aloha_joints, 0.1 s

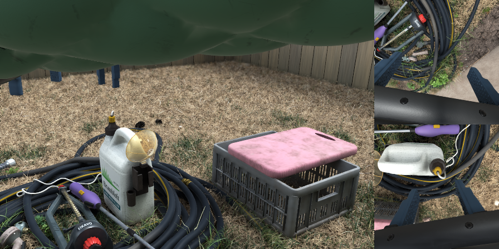R joints 68 46 -60 63 70 -94 128, 947 -540 419, 0 0 -100, 90 -44 0, 60. L joints 82 11 -79 74 79 -97 61, 880 -110 514, 0 0 -100, 0 100 0, 110. Torso joints 197. Camera 442 470 661, 23 -92 -33, -97 -24 1
[1.429, 0.194, -1.371, 1.292, 1.380, -1.690, 1.072, 1.00, 1.180, 0.805, -1.048, 1.104, 1.223, -1.640, 2.238, 0.54, 0.197]

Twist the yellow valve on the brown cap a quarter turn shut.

done
